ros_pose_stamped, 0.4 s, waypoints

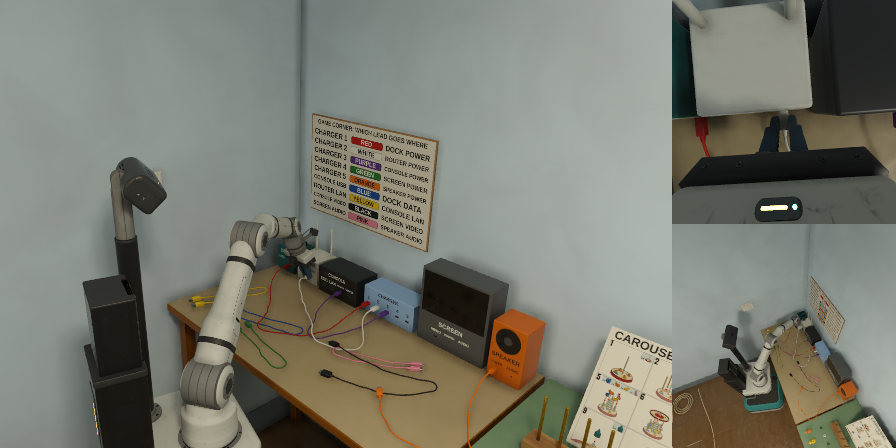R 586 495 45, 37 10 -92, 26 -96 0, 13. Base. Camera -265 -1194 970, 46 81 -36, 87 -49 3
pose: {position: {x: 0.5859, y: 0.4945, z: 0.0447}, orientation: {x: -0.972, y: -0.130, z: -0.196, w: 0.024}}
gripper: {position: 0.0127}
base: {forward: 0.0000, left: 0.0000, turn_left: 0.000}

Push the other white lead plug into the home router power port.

pose: {position: {x: 0.5913, y: 0.4961, z: 0.0447}, orientation: {x: -0.970, y: -0.129, z: -0.206, w: 0.027}}
gripper: {position: 0.0067}
base: {forward: 0.0004, left: 0.0000, turn_left: 0.000}
